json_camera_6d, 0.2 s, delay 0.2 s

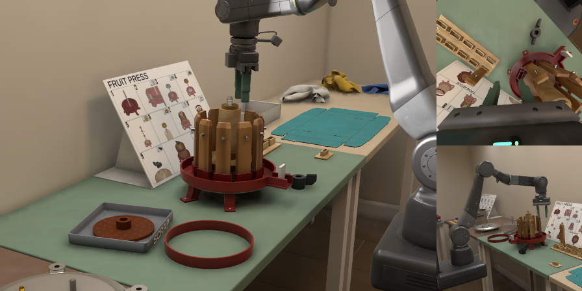R 63 -130 1586, -2 96 28, 27 27 -92, 40. Base. Camera 542, 2 -96 -28
{"arm": {"position": [0.063, -0.130, 1.586], "rotation": [0.961, -0.056, 0.269, 0.274, 0.272, -0.922], "gripper": 0.040}, "base": [0.000, 0.000, 0.000]}

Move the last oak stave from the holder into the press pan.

{"arm": {"position": [0.031, -0.147, 1.670], "rotation": [0.951, 0.109, -0.289, -0.308, 0.265, -0.914], "gripper": 0.040}, "base": [0.000, 0.000, 0.000]}
